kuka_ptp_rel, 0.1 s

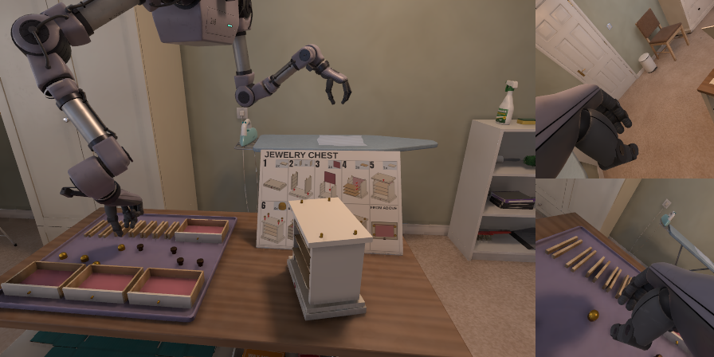R joints -56 44 91 90 -54 -136, -64 -424 904, 0 0 -100, -21 98 0, 30, tips 15 24 124, 22 69 125, 5 70 125, -11 40 66, -27 38 59. L joints -3 8 129 6 -83 -1, 447 299 1191, 10 6 -99, -99 8 -10, 25, tips 15 -27 124, 22 -67 125, 5 -66 125, -13 -67 122, -32 -68 110. Torso joints 734. Base. Camera 575 -1016 1329, -30 89 -35, 95 31 -2

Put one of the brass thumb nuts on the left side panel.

R: PTP_REL {A1 1.61, A2 -1.71, A3 -2.90, A4 -0.47, A5 -0.88, A6 -2.02}
R: GRIP(32.0)
L: PTP_REL {A1 0.01, A2 0.05, A3 -0.01, A4 0.03, A5 0.00, A6 0.02}
L: GRIP(24.8)
